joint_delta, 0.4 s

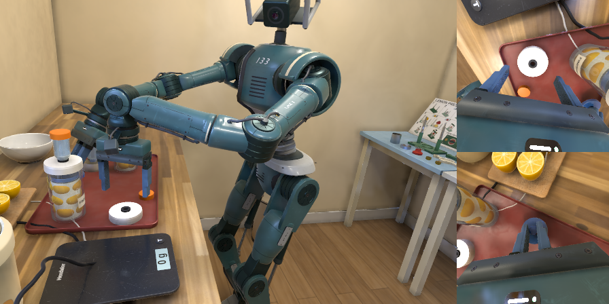R joints 74 -1 -74 49 -128 58 26, 676 54 64, 53 25 -81, 43 -90 0, 16. L joints 69 33 -60 73 -113 102 88, 562 238 76, 0 1 -100, 81 -59 -1, 92. Torso joints 454. Base. Camera 641 919 432, -42 -84 -35, -91 42 8

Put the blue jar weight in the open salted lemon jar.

R536673548810524662581494 L501500500501500501501500 T499 B500500500
